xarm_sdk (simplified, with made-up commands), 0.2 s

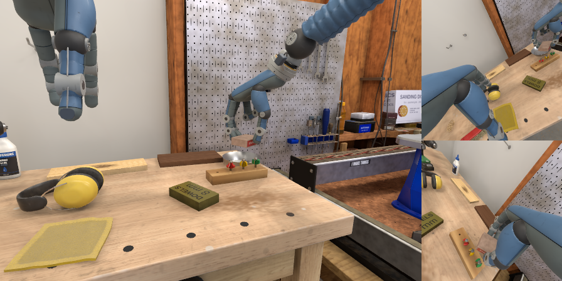R 908 -163 131, 0 3 -100, 87 49 2, 55, tips 26 33 198, 42 114 200, 11 114 199, -19 68 90. L 645 287 271, 0 0 -100, -100 0 0, 154, tips 27 17 196, 37 -167 198, 7 -168 200, -22 -169 194. Camera 187 231 299, 91 -34 -22, -35 -94 0
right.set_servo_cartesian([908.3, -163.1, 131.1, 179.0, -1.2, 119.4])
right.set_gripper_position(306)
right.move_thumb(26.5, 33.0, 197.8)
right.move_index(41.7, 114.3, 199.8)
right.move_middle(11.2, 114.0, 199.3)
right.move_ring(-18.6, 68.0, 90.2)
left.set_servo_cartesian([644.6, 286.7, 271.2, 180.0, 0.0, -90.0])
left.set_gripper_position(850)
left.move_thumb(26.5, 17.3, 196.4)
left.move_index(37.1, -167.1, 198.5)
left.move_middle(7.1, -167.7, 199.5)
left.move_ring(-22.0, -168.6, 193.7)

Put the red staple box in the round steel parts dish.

right.set_servo_cartesian([963.8, -182.5, 117.3, 177.3, 0.0, 113.2])
right.set_gripper_position(224)
right.move_thumb(26.7, 41.9, 196.5)
right.move_index(40.7, 110.8, 198.4)
right.move_middle(11.1, 109.0, 198.0)
right.move_ring(-18.6, 67.3, 90.9)
left.set_servo_cartesian([644.3, 286.7, 271.2, 179.9, -0.1, -90.1])
